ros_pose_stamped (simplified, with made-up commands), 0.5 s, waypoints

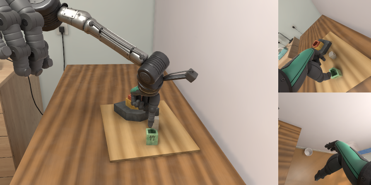R 496 32 1181, 0 0 -100, 100 0 0, 96, tips 15 -12 123, 21 106 124, 4 106 125, -13 107 122, -28 104 102. L 562 470 883, -2 0 -100, 41 -91 -1, 29, tips 15 -16 124, 15 -76 125, 6 -44 74, -10 -41 66, -21 -39 60. Base. Camera 724 -172 1252, -27 88 -40, 95 30 3
right_pose: {position: {x: 0.4962, y: 0.0317, z: 1.1810}, orientation: {x: -0.707, y: -0.707, z: 0.001, w: 0.000}}
right_gripper: {position: 0.0960}
right_thumb: {thumb_x: 0.0149, thumb_y: -0.0120, thumb_z: 0.1231}
right_index: {index_x: 0.0211, index_y: 0.1056, index_z: 0.1242}
right_middle: {middle_x: 0.0039, middle_y: 0.1063, middle_z: 0.1253}
right_ring: {ring_x: -0.0125, ring_y: 0.1067, ring_z: 0.1216}
right_little: {little_x: -0.0281, little_y: 0.1044, little_z: 0.1022}
left_pose: {position: {x: 0.5618, y: 0.4695, z: 0.8831}, orientation: {x: -0.978, y: -0.208, z: 0.008, w: 0.003}}
left_gripper: {position: 0.0290}
left_thumb: {thumb_x: 0.0152, thumb_y: -0.0162, thumb_z: 0.1244}
left_index: {index_x: 0.0153, index_y: -0.0764, index_z: 0.1253}
left_middle: {middle_x: 0.0059, middle_y: -0.0439, middle_z: 0.0740}
left_ring: {ring_x: -0.0096, ring_y: -0.0405, ring_z: 0.0657}
left_little: {little_x: -0.0211, little_y: -0.0394, little_z: 0.0595}
base: {forward: 0.0000, left: 0.0000, turn_left: 0.000}

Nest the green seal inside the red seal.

right_pose: {position: {x: 0.4961, y: 0.0320, z: 1.1810}, orientation: {x: -0.707, y: -0.707, z: 0.001, w: 0.000}}
left_pose: {position: {x: 0.5747, y: 0.4497, z: 0.8755}, orientation: {x: -0.984, y: -0.178, z: 0.006, w: 0.000}}
left_gripper: {position: 0.0305}
left_thumb: {thumb_x: 0.0152, thumb_y: -0.0154, thumb_z: 0.1244}
left_index: {index_x: 0.0146, index_y: -0.0783, index_z: 0.1250}
left_middle: {middle_x: 0.0059, middle_y: -0.0442, middle_z: 0.0745}
left_ring: {ring_x: -0.0097, ring_y: -0.0409, ring_z: 0.0658}
left_little: {little_x: -0.0209, little_y: -0.0395, little_z: 0.0600}
